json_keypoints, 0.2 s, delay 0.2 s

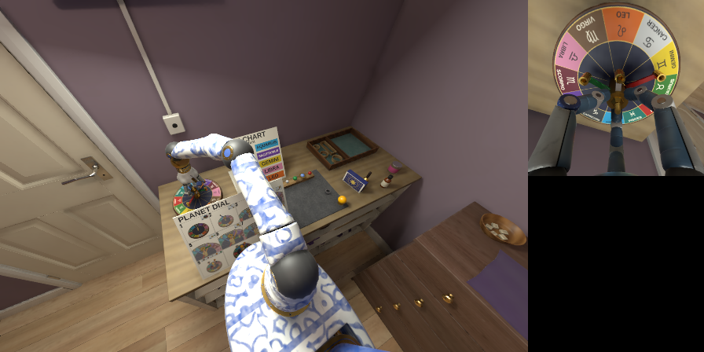R 640 153 92, 0 1 -100, 17 99 1, 22, tips 0 -17 146, 18 11 146, -16 11 146. Base. Camera 7 112 809, 56 -33 -76, -50 -87 0
{"arm": {"points": [640.5, 151.4, 212.1, 636.9, 131.6, 91.9, 644.0, 173.5, 92.3], "thumb": [0.0, -17.4, 145.6], "index": [18.0, 11.0, 146.3], "middle": [-16.0, 10.6, 145.7]}, "base": [0.0, 0.0, 0.000]}

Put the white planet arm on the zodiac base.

{"arm": {"points": [640.6, 151.5, 212.1, 635.9, 125.2, 91.8, 645.3, 180.1, 92.3], "thumb": [0.0, -26.1, 146.1], "index": [24.6, 14.2, 146.9], "middle": [-23.4, 13.5, 146.4]}, "base": [0.0, 0.1, 0.000]}
